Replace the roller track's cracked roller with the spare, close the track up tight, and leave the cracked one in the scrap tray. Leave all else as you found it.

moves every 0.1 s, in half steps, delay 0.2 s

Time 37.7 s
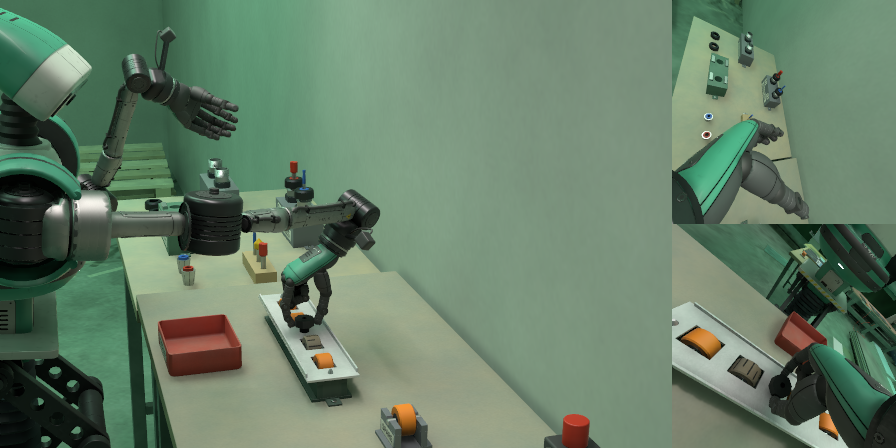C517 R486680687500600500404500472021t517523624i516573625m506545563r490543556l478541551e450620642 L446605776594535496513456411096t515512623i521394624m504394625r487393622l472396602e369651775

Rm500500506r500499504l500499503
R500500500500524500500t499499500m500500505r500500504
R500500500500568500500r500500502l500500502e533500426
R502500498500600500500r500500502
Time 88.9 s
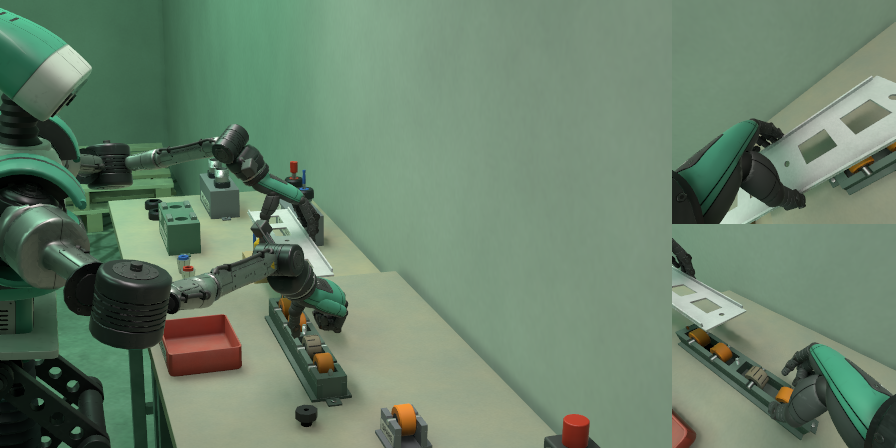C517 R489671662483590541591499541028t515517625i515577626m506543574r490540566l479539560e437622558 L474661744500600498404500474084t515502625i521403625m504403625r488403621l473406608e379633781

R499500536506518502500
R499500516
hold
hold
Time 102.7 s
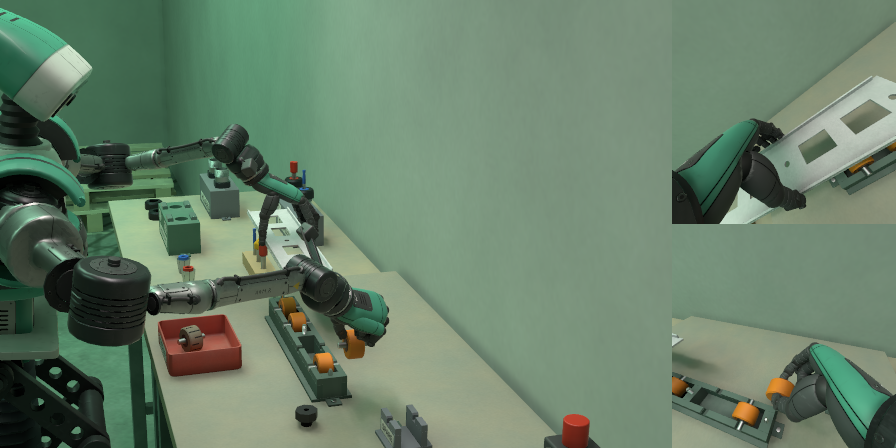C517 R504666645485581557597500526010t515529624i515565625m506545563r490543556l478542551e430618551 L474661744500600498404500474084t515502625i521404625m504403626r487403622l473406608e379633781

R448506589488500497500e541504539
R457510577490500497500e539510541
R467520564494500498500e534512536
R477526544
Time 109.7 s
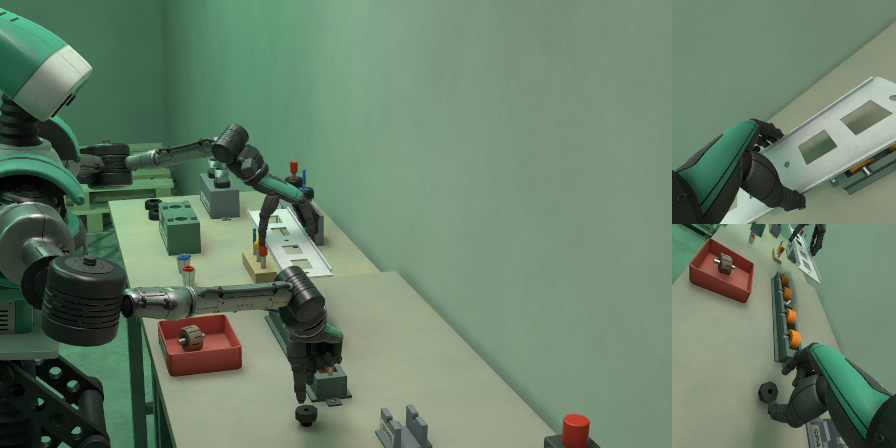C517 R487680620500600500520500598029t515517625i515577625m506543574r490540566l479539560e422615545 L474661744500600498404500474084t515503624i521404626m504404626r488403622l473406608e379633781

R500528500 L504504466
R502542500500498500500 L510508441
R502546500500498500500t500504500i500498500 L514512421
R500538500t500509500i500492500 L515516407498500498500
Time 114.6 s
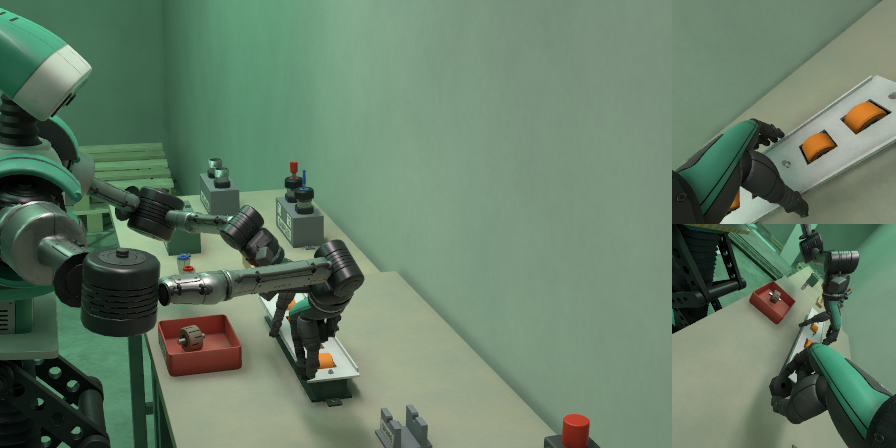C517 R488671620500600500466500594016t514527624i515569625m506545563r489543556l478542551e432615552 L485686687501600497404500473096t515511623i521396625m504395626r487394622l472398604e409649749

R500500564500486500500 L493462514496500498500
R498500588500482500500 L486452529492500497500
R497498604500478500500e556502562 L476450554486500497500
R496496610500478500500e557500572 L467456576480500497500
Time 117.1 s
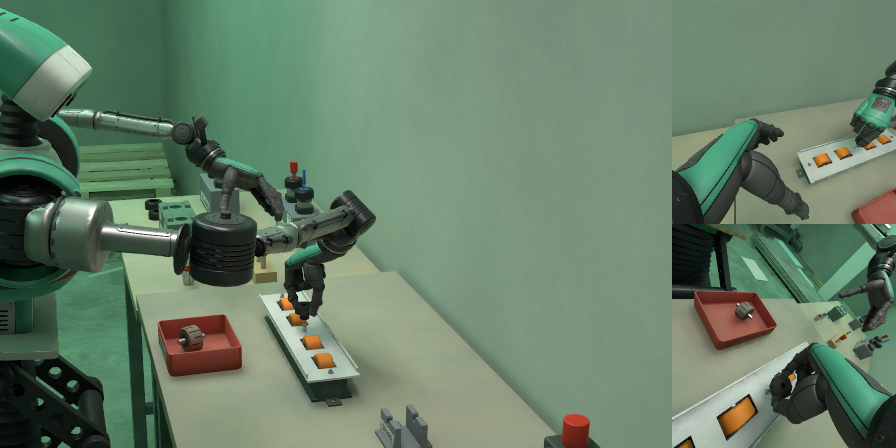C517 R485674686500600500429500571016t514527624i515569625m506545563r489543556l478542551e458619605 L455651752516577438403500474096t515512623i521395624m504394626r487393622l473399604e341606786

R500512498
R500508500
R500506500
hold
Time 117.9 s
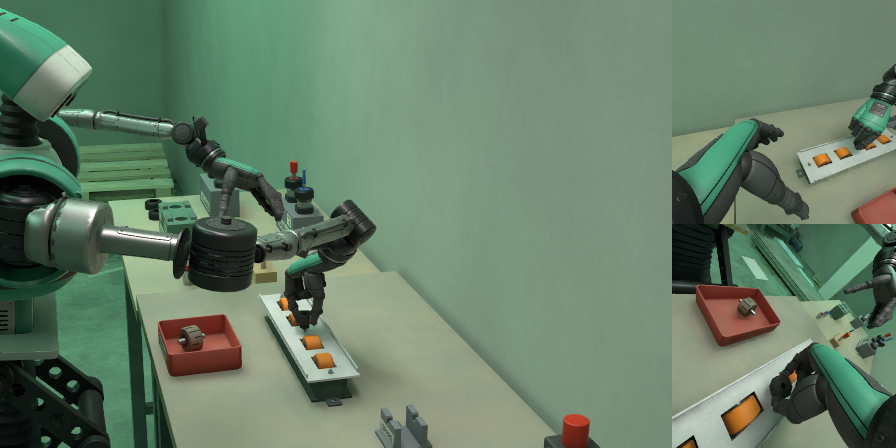C517 R486678686500600500429500571016t514527624i515569625m506545563r489543556l478542551e458621605 L455651751516577438403500474096t515512623i521395624m504394626r487393622l473399604e341606786

R500504500
R500508500500508500500
R500508498500542500500
R500504498500580500500e491488421
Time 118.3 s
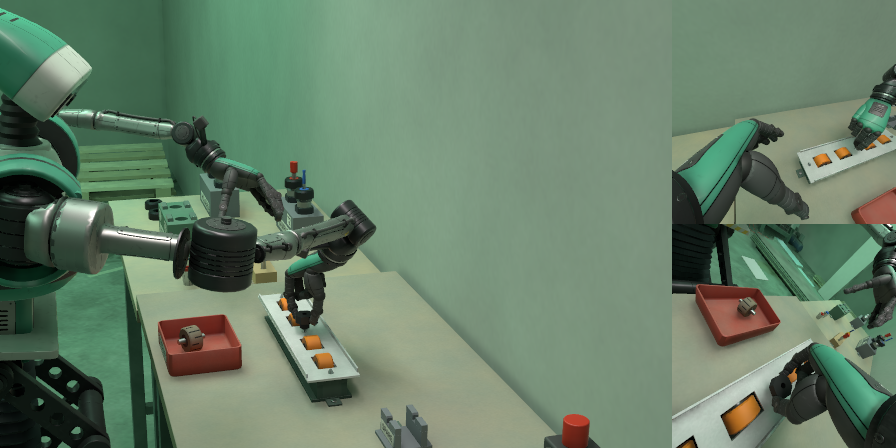C517 R486678686500600500430500571016t513527624i516569625m506545563r489543556l478542551e458621604 L455651751516577438403500474096t515512623i521395624m504394626r487393622l473399604e341606786

R500502496500600500500
R502502496500602500500
R502502498500592500500t504519495i501480494e489458451
R502500498500582498500
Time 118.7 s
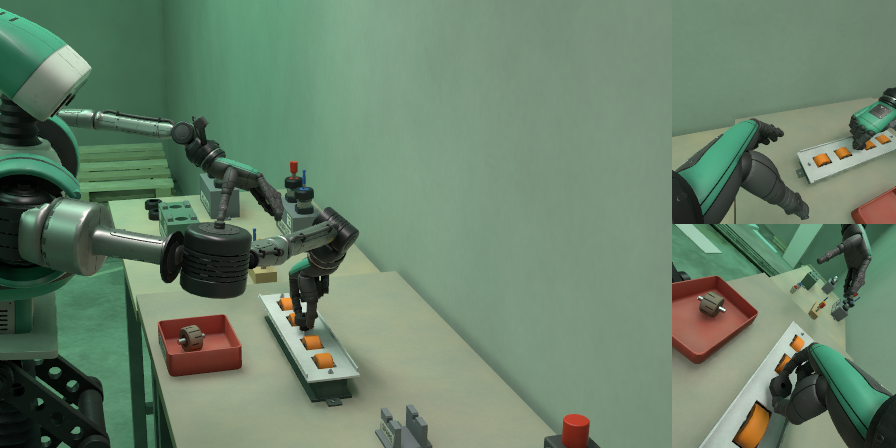C517 R485679686500600499479501598015t512527624i517569625m506545563r489543556l478542551e456617589 L455651751516577438403500474096t515512623i521395624m504394626r487393622l473399604e341606786

R502502498500576498500
R502502496500576500500e498482494
R502502496500578500500
R502502498500584500500
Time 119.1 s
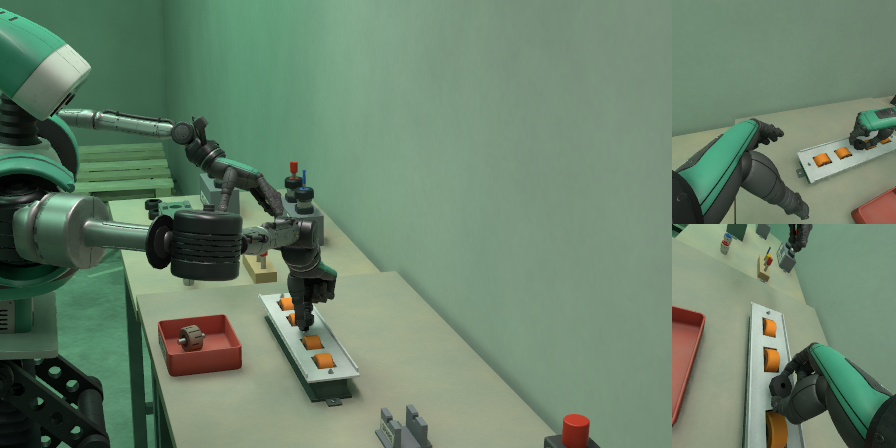C517 R485679686500600500537500593016t515526624i515569625m506545563r489543556l478542551e455610585 L455651752516577438403500474096t515512623i521395624m504394626r487393622l473399604e341606786

R502502498500594500500
R502502498498604500500e514508555
R502502498498606500500
R502500498498606498500e514510589
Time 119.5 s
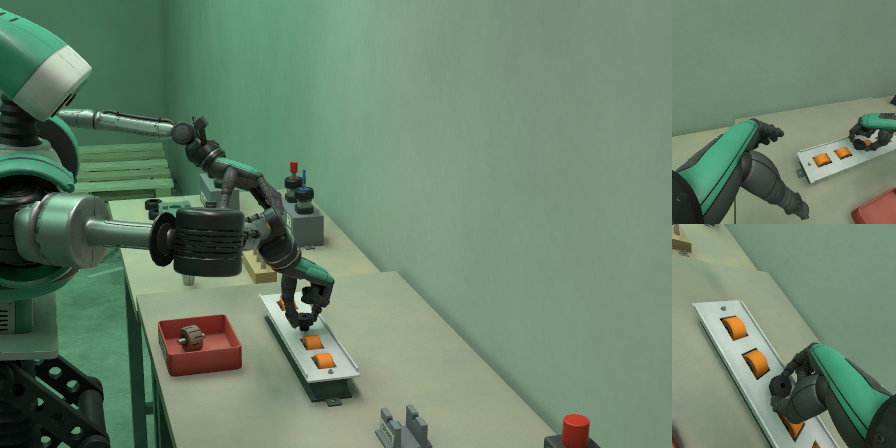C517 R485679686499600501585500552016t515526624i515569625m506545563r489543556l478542551e457611592 L455651751516577438403500474096t515512623i521395624m504394626r487393622l473399604e341606786

R502500498498606498500
R502500498498606500500e502518592
R500500498498606500500
R500500498498606500500e490518590
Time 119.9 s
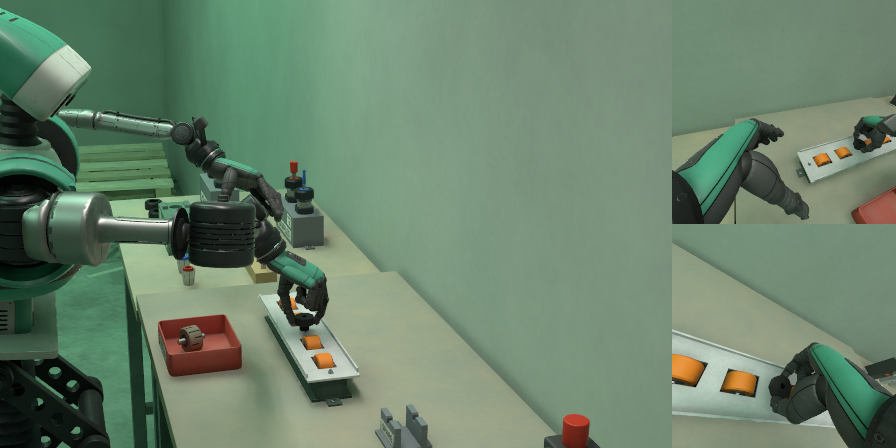C517 R485679686500600501597500478016t515525624i515567625m506545563r489543556l478542551e459614610 L455651752516577438403500474096t515512623i521395624m504394626r487393622l473399604e341606786

R500502498500604500500e488498585
R500500498500594500500e485482573
R500500498498576500500e484478559
R500500498500550502500t501512497i502490497e489482539
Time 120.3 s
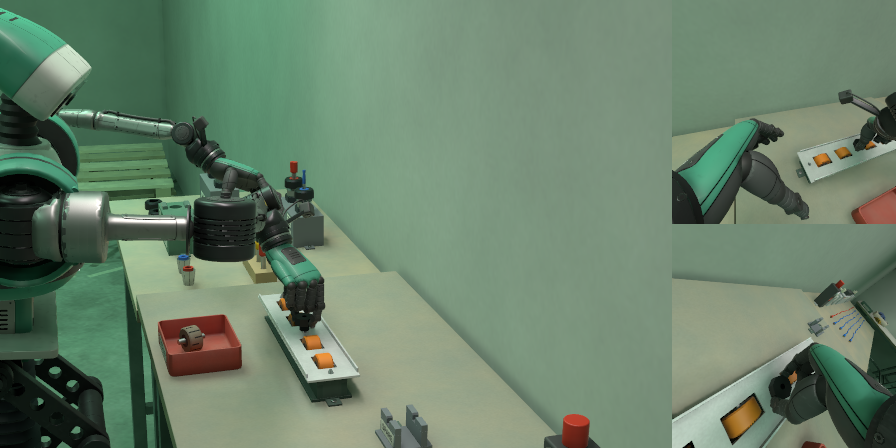C517 R486679686501600501555500417016t514525624i515567625m506545563r489543556l478542551e456615627 L455651752516577438403500474096t515512623i521395624m504394626r487393622l473399604e341606786

R500500498500524500500t500501500i500499500
R500500498500506500500t501499500i500501500
Rt501499500i500502500
Rt501499500i500502500
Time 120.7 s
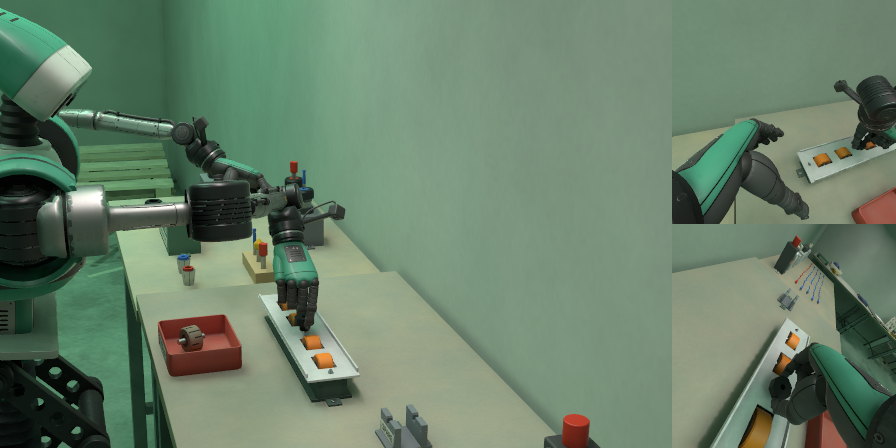C517 R486679686501600500527500404018t514523624i515568625m506545563r489543556l478542551e455613632 L455651752516577438403500474096t515512623i521395624m504394626r487393622l473399604e341606786

Rt501498500i500503500
Rt501495500i500505500m500499504r500499502l500499501
Rm500498507r500498506l501498505
Rt500497500i500504501m500498508r500499504l500499503
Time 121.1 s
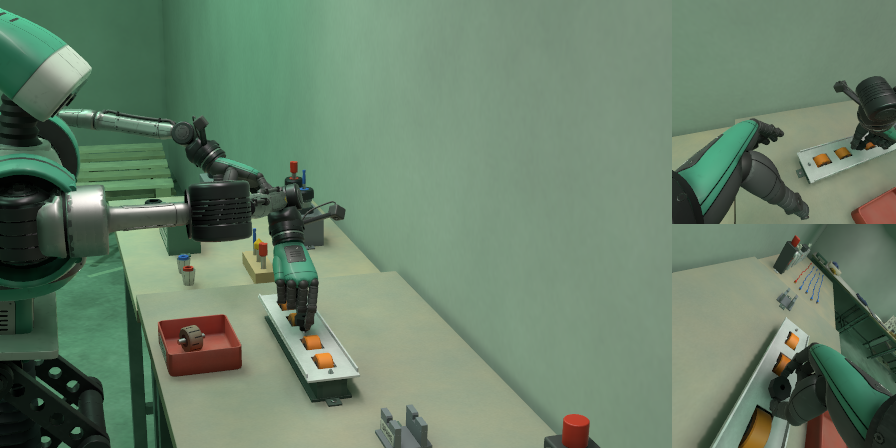C517 R486679686500600500527500404023t515520625i515572625m506545564r490543556l478542551e455613632 L455651751516577438403500474096t515512623i521395624m504394626r487393622l473399604e341606786

Rm500500506r501497504l501499505
R500498500500480500500t500501500i500501500m500501504r501498504l501499504
R500498500500438500500t500501500m500501503
R500500498500404500500r500500502e516466439
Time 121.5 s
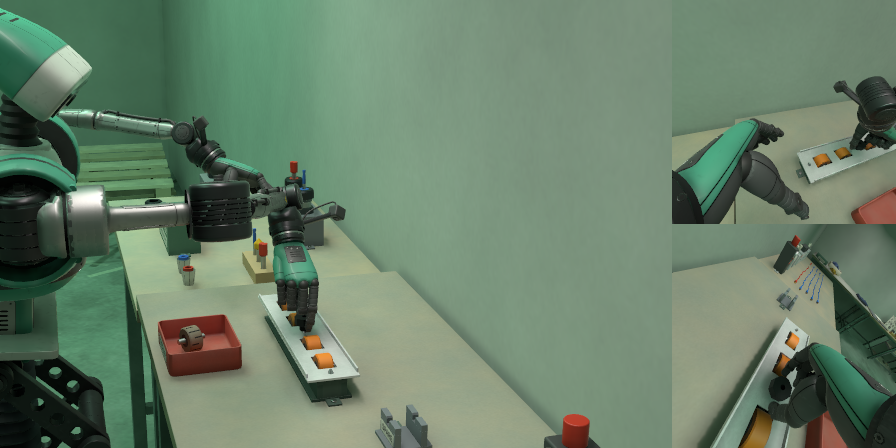C517 R486679686500600500533500405027t515517625i515576626m506543572r490539562l478540557e455612632 L455651752516577438403500474096t515512623i521395624m504394626r487393622l473399604e341606786

R500500498500390500500r500501501l500500501
R500498498500388500500r500501501e512464417
R500498498500390502500r500501501
R500500500500390502500r499500501e500472408
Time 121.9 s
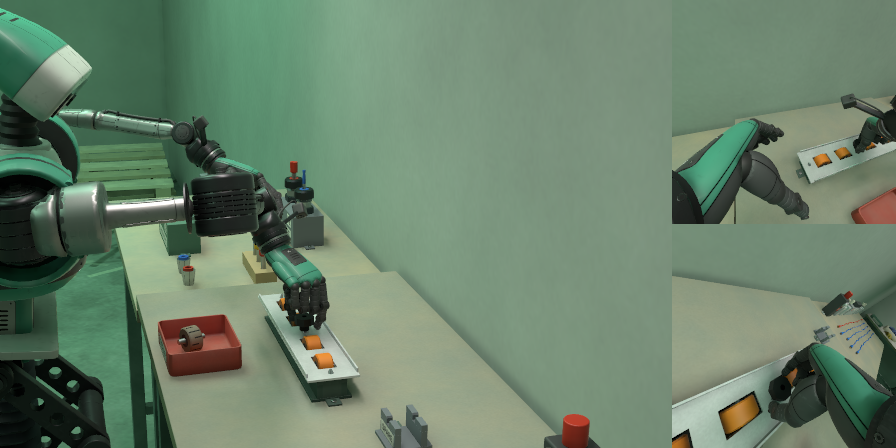C517 R486679686501600500589500454027t515518625i515576625m506544574r491540565l479539559e458605617 L455651751516577438403500474096t515512623i521395624m504394626r487393622l473399604e341606786

R500500500502390502500
R500498498502390500500e489484405
R500500498502390500500
R500498500502398500500e486490439
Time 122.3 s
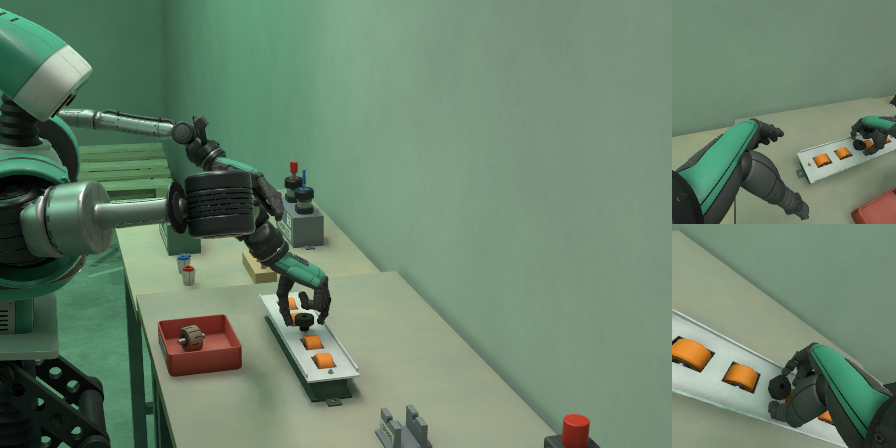C517 R485679686500600499594501533027t515518625i515576625m506544574r490540566l478539559e457601598 L455651751516577438403500474096t515512623i521395624m504394626r487393622l473399604e341606786

R502502498502414502500e490484469
R504498500502430502500
R506496500502436500500
R502500500500436500500
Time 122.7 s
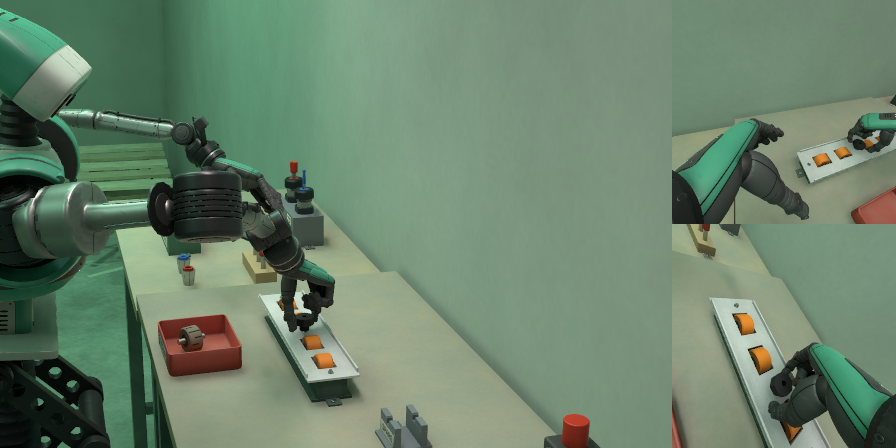C517 R485679686500600500555501584027t515518625i515576625m506544574r490540566l478539559e455598589 L455651751516577438403500474096t515512623i521395624m504394626r487393622l473399604e341606786

R502500500500436500500e505552490
R502498500500436500500
R500500498500430502500
R500498500502418500500
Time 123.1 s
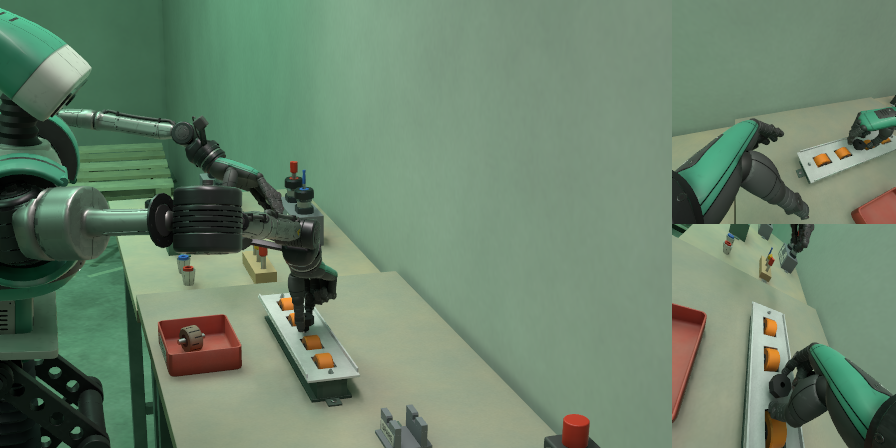C517 R485679686500600499512501599027t515518625i515576625m506544574r490540566l478539559e456607588 L455651751516577438403500474096t515512623i521395624m504394626r487393622l473399604e341606786

R498500502502408500500
R498500502502398500500e513534579
R500500502500390500500
R500500502500388500500
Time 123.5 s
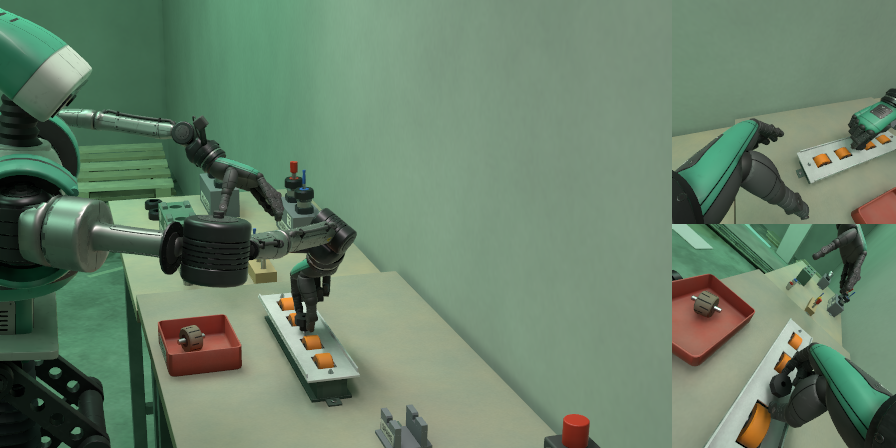C517 R486679686500600500449500586027t515518625i515576625m506544574r490540566l478539559e458617598 L455651751516577438403500474096t515512623i521395624m504394626r487393622l473399604e341606786

R498502502498388500500e493504634
R498498500498388498500
R500496500498394498500t500504500i500497500
R500498500498414498500t500509500i500492500
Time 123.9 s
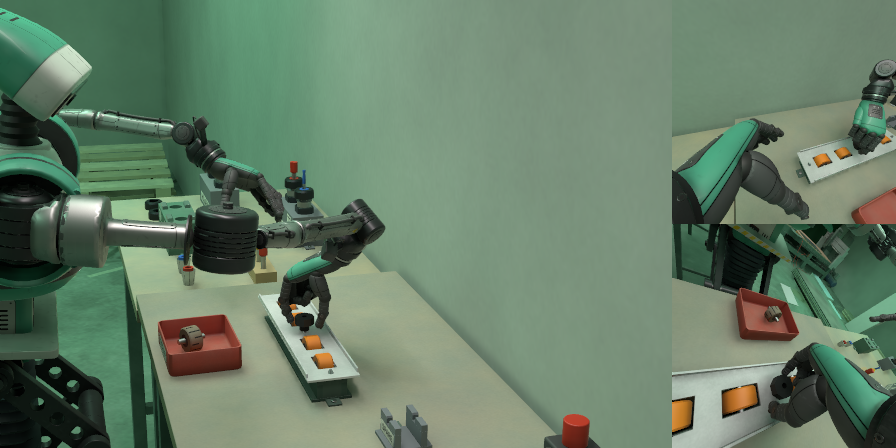C517 R485679686500600501402499522027t515518625i515576625m506544574r490540566l478539559e457619624 L455651751516577438403500474096t515512623i521395624m504394626r487393622l473399604e341606786

R500498500498438498500t500502500i500497500
R502498498496466498500t501507499i501494499m500500499r500501499
Rt501513496i502489497m500500497r500500497l501500497
R502498498498498498500t501521494i502482495
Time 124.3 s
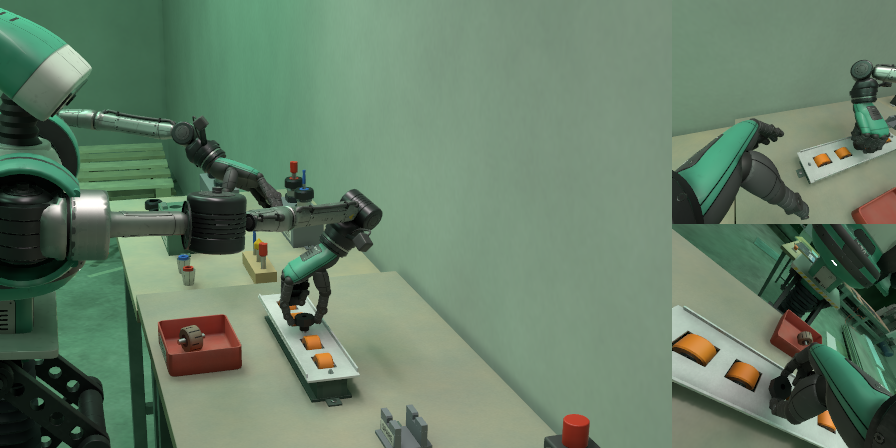C517 R485679686499600501403499475020t515523625i515570625m506544574r490540565l478539559e451619640 L455651752516577438403500474096t515512623i521395624m504394626r487393622l473399604e341606786

R500498498m500500497r500500497
Rt502520495i502482495m500500497r500500497l501500498
Rm500500497l501500498
R500498498500510498500m500500497r500500497l500500498
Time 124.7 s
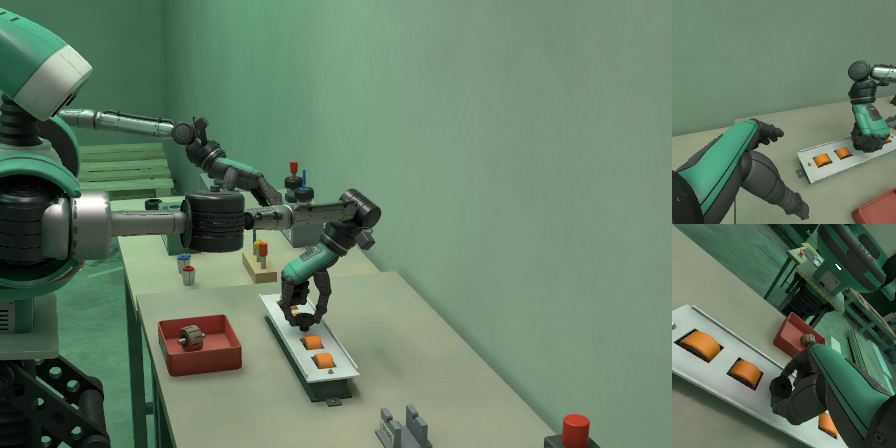C517 R485679686499600500403499474016t515525624i515568624m507544570r490540562l479539556e451619640 L455651752516577438403500474096t515512623i521395624m504394626r487393622l473399604e341606786

R500500498500550498500m500500497r500501497l500500498e526494446
R502500498500590500500
R502500498500608500500m500500497r500501498l500501498
R502500498500612500500e524500363
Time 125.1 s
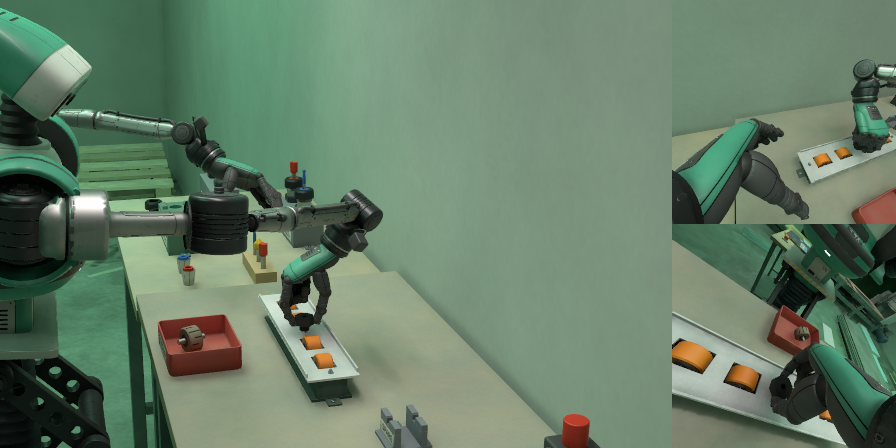C517 R485679686500600499400500507016t515525624i516568625m507544566r490540558l479540553e455618629 L455651752516577438403500474096t515512623i521395624m504394626r487393622l473399604e341606786

R502500498502614500500
R502500498502614500500m500501498r500501499l500501499e501488372
R502500498502614498500
R502500498500610498500e486466407
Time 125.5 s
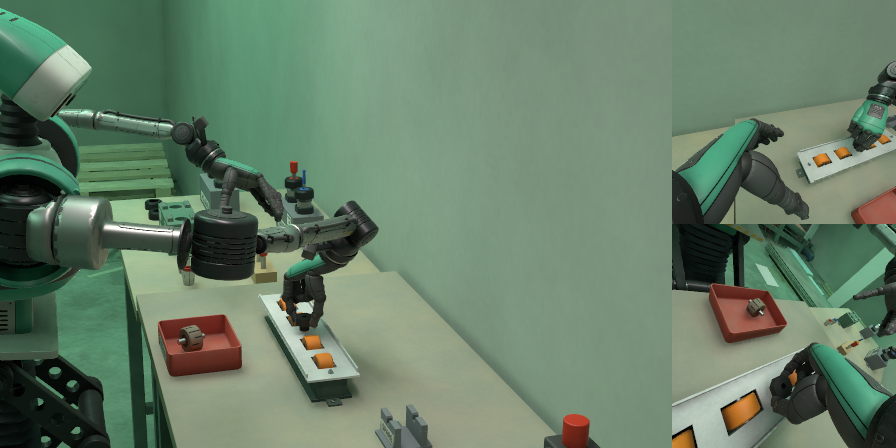C517 R485679686500600499437501578016t515526624i515569625m507544564r490541557l478541552e458618602 L455651751516577438403500474096t515512623i521395624m504394626r487393622l473399604e341606786

R502500498502596500500i502481494r500501499l500501499e488448437
R504500496502582498500
R504500496500576498500
R504500496500570498500e494430506
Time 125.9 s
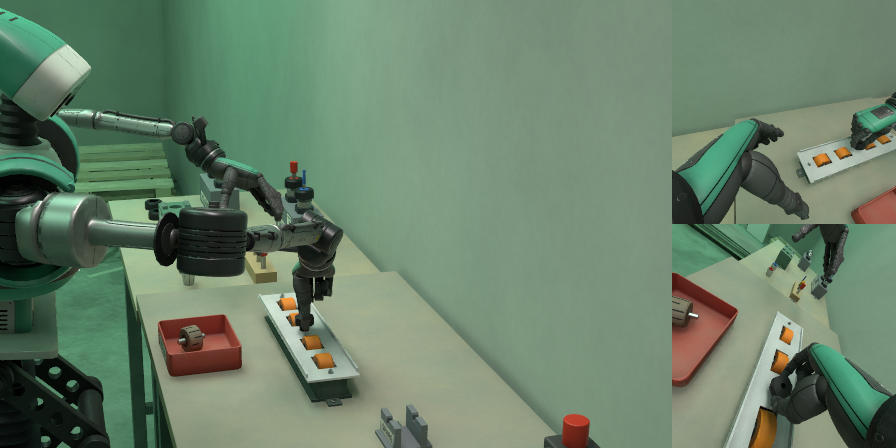C517 R485679686500600500502500600016t516526624i515569625m507545563r490542556l478542551e456608588 L455651751516577438403500474096t515512623i521395624m504394626r487393622l473399604e341606786

R504500496500564500500e495428518
R502500496500560500500
R502500496498564500500
R502500496498574498500
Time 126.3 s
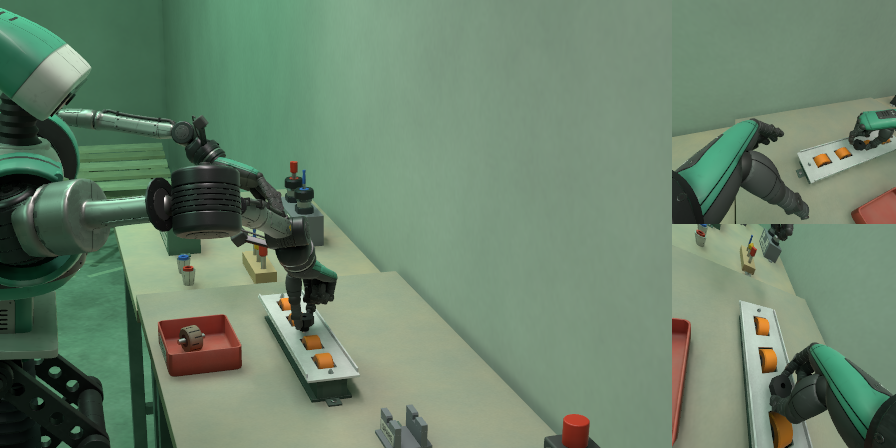C517 R485679686499600500548500588016t517526624i515569625m507545563r490542556l478542551e455595590 L455651752516577438403500474096t515512623i521395624m504394626r487393622l473399604e341606786

R504500496498582498500t499518495r499501500e506496528
R504500496498592498500
R502500496498604498500e511504571
R502498496498610498500
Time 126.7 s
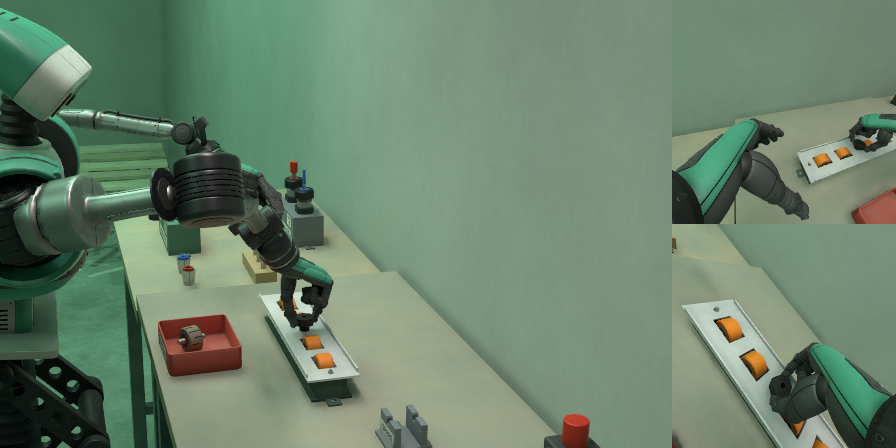C517 R485679686499600501588501547016t517526624i515568625m507545563r490543556l478542551e456594597 L455651752516577438403500474096t515512623i521395624m504394626r487393622l473399604e341606786

R502498496498612498500e506516591
R502498496498612500500e499518594
R500498498498612500500t498520494i503482495
R500498498498612500500
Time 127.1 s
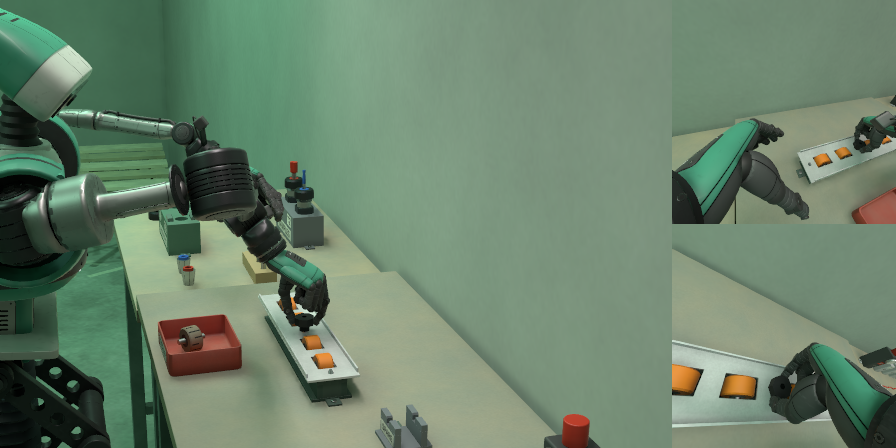C517 R485679686500600501595501468017t516525625i515567624m507545563r489543556l478542551e457598615 L455651752516577438403500474096t515512623i521395624m504394626r487393622l473399604e341606786

R500498498498610500500e488542579
R498498498498594500500
R498498498500572500500t501520495i502485496
R498498498500544500500t501509498i501493498
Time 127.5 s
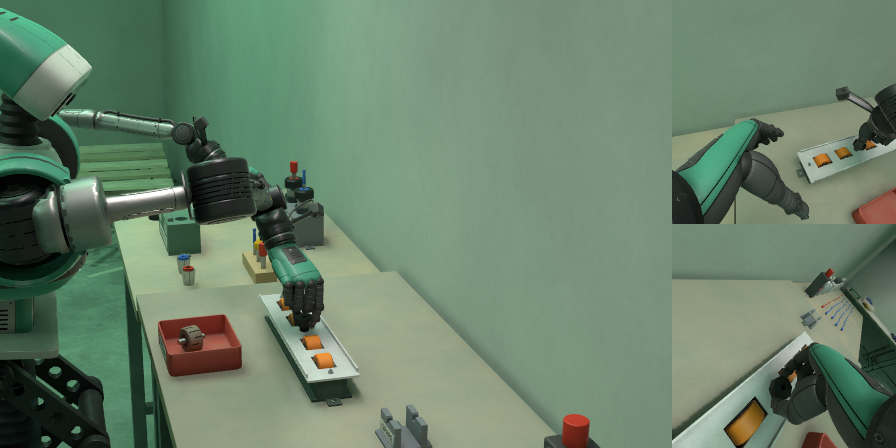C517 R486679686500600500545500411017t514524624i516567625m507545563r489543556l478542551e455606631 L455651752516577438403499474096t515512623i521395624m504394626r487393622l473399604e341606786

Rt501500500i500500499
R498498498t501499500i500501500
Rt501499500i500501500
Rt500498500i500502501
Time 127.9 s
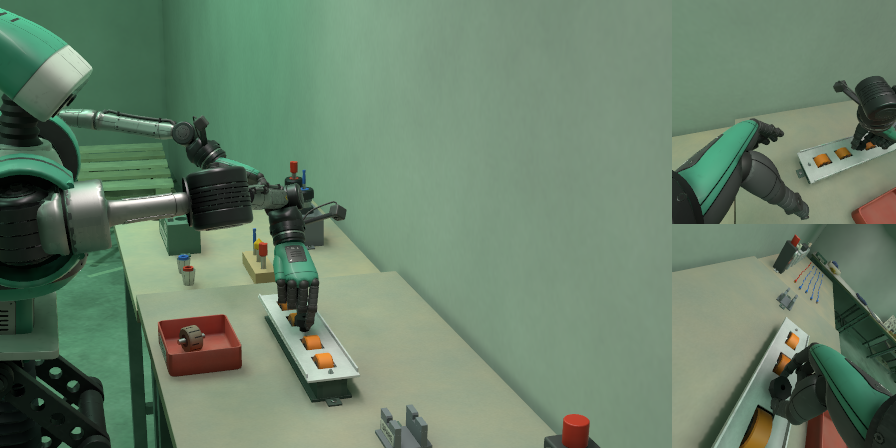C517 R485679686500600500527500404020t514522625i516568624m507545563r489543556l478542551e454608634 L455651751516577438403500474096t515512623i521395624m504394626r487393622l473399604e341606786

Rt500497500i500504500
Rt500495499i500506500m500499505r500498504l501498503
Rt500497500i499504500m500499506r500499503l501497505
Ri499503501m500500506r500498507l500499503
Rm500500506r500500504l501498503
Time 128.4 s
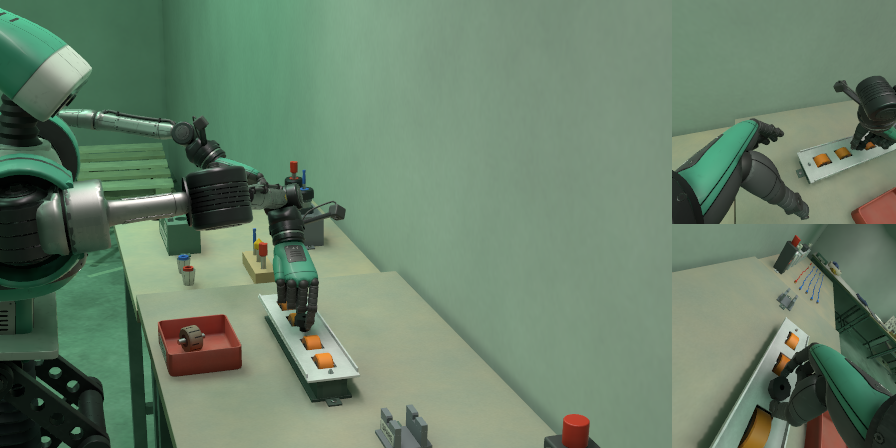C517 R485679686500600500528500404026t514518624i516574625m507544565r490542558l478541552e454608634 L455651751516577438403500474096t515512623i521395624m504394626r487393622l473399604e341606786

R500500500500468500500t501500500m500500505r500500504l501499503e503480482
R502500498500422500500m500499504r500500502
R502498498500396500500r500500502
R498498498500388500500r500500502l500500502e511456425
